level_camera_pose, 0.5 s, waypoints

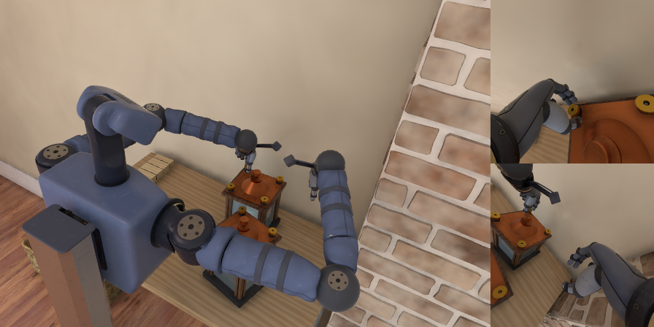R 263 791 920, 1 100 6, 18 -6 98, 37, tips 15 21 125, 23 72 125, 6 73 125, -10 40 66, -21 39 59. L 79 918 1189, 1 100 6, -6 6 -100, 33, tips 15 -23 124, 24 -71 125, 7 -71 126, -10 -41 65, -22 -39 59. Base. Camera 1994, 4 61 79, 100 -7 0
R566698480501600506518494598037t500500500i500500500m500500500r500500500l500500500 L520730547501600506494506400033t500500500i500500500m500500500r500500500l500500500 B500500500

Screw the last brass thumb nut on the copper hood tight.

L520730547500600505512505401033r500501500
